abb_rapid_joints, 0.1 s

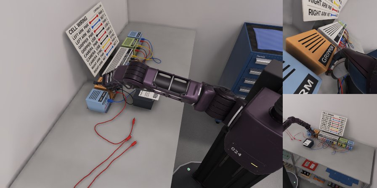R joints 115 55 132 66 -18 33 -80, 161 -709 54, 4 -6 -100, -84 -55 0, 6, tips 7 28 104, 19 46 106, 8 47 105, -8 36 47, -19 35 42. Torso joints 685. Base. Camera 547 -50 831, -46 -50 -73, -74 68 0
MoveAbsJ [114.9,55.4,132.0,65.6,-18.3,33.0,-79.9], vmax, fine, tool0;
g_MoveTo 5.7;
Set_thumb [7.3,28.3,104.2];
Set_index [18.8,46.0,105.8];
Set_middle [8.1,47.1,105.3];
Set_ring [-8.3,36.4,46.7];
Set_little [-18.6,35.0,42.4];
Set_torso [684.8];
Set_base [0.0,0.0,0.0];

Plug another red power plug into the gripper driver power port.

MoveAbsJ [115.9,54.5,130.9,68.0,-18.3,31.5,-79.7], vmax, fine, tool0;
g_MoveTo 0.0;
Set_thumb [15.4,55.8,92.3];
Set_index [16.5,30.9,98.7];
Set_middle [4.2,34.6,99.1];
Set_ring [-8.3,36.6,46.5];
Set_little [-18.1,35.0,43.2];
